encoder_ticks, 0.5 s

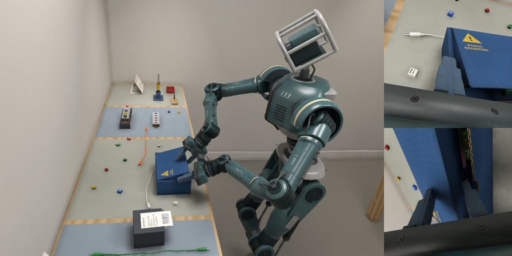R joints 74 18 -100 96 34 -76 1, 524 -18 101, 61 0 -79, -79 -1 -61, 44. L joints 45 37 -80 105 -11 -59 -96, 540 103 88, 87 -14 -47, -14 -99 2, 0. Torso joints 445. Base. Camera 676 1174 906, -14 -88 -46, -99 13 6
2890,2248,914,3146,2436,1187,2055,44,2562,2469,1133,3248,1927,1374,953,0,445,0,0,2048

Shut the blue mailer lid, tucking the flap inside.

2911,2223,994,3025,2729,1160,1864,68,2562,2465,1128,3234,1941,1378,948,0,444,0,0,2048
